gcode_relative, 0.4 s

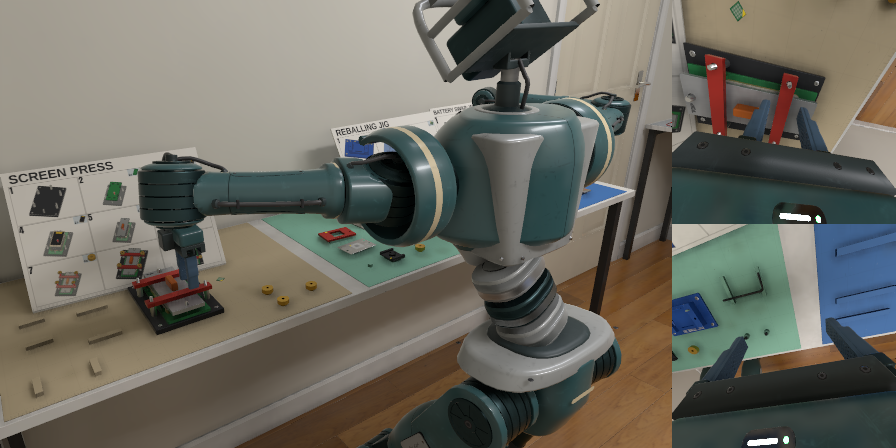R 417 -418 139, -1 1 -100, 0 -100 -1, 110. L 434 433 71, 0 0 -100, -100 0 0, 39. Base. Camera -516 714 564, 77 -52 -37, -57 -82 -2

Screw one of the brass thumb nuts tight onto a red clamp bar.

T2 G91 G1 X-10.1 Y-69.0 Z31.9 A0.0 B0.0 C-5.5 S38.9
